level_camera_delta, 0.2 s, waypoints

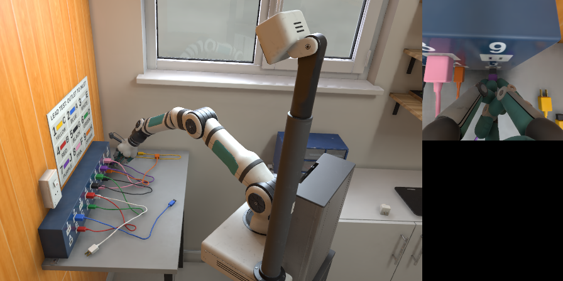R -414 900 1380, -60 80 3, 64 46 62, 15, tips 0 24 108, -23 9 81, 12 7 146, 4 -8 128, -11 -8 145. Base. Camera 944, 3 48 88, 100 -5 0

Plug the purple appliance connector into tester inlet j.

R501500500499500500501t500504491i503498513m484488488r504497494l518510488 B500500500
